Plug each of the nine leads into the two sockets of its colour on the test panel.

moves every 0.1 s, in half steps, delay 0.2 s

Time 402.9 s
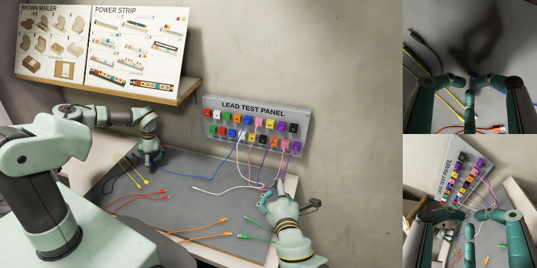C534 R549653394504513599499599487019t500482633i515508633m485509633e574633272 L435690477490599507589506546017t500517632i514492632m486491632e384609437

L500518500
hold
hold
hold
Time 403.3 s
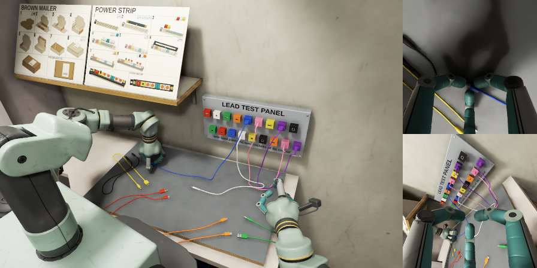C534 R548653394504513599499599487019t500482633i515508633m485509633e574633272 L435695479490599507589506546017t500517632i514492632m486491632e386612437

Lt500497501i497502501m502502501
Lt500496501i496502501m503503501
Lt500496501i496502500
Lt500496500i495503499m503503500
Lt500496500i495503499m504503500
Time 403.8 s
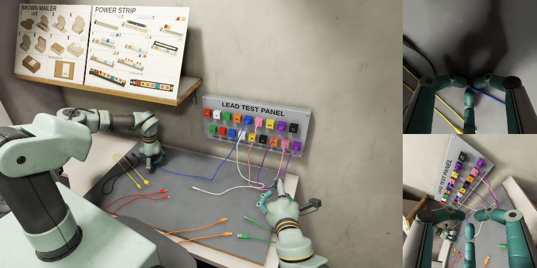C534 R548653394504512599499599488019t500482633i515508633m485509633e574633272 L436695479490599507589506546015t500515632i513493633m487491632e386612437

Lt500496500
Lt500501500i499500500m500501500
Lt500499499i497502498m502502498
Lt500498498i496502496m504503497
